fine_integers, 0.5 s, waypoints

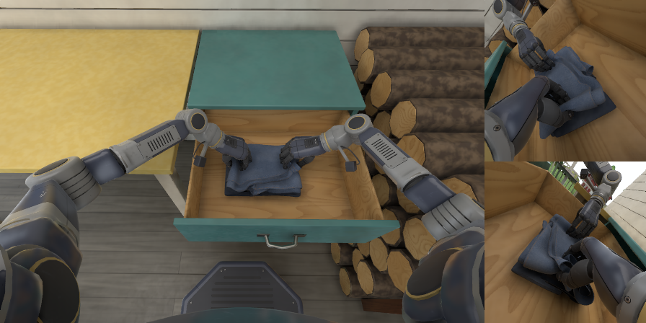R 487 -164 667, 0 25 -97, 1 97 25, 18, tips 16 30 125, 21 63 125, 4 63 125, -12 63 121, -27 63 109. L 485 17 665, 0 -2 -100, 2 100 -2, 16, tips 15 -30 125, 21 -62 126, 4 -62 125, -13 -62 122, -28 -64 109. Base. Head 0 58. Camera 103 -1 1312, 53 0 -85, 0 -100 0
48712,-16406,66668,-231,-31143,-3963,1775,1620,3009,12488,2103,6294,12533,373,6274,12542,-1220,6261,12134,-2738,6271,10939,48534,1725,66490,-244,-31398,342,1644,1508,-3043,12463,2101,-6185,12585,396,-6188,12539,-1261,-6204,12156,-2751,-6363,10920,0,0,0,0,10117

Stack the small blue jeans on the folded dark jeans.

48721,-17157,66828,-340,-31186,-3595,4224,1372,1770,12385,2150,7561,12495,470,7610,12518,-1227,7242,12130,-2759,7470,10942,48561,2438,66641,-241,-31415,-295,3749,1429,-2190,12410,2018,-7571,12477,395,-7615,12468,-1262,-7183,12155,-2748,-7372,10922,3,13,0,-22,10112
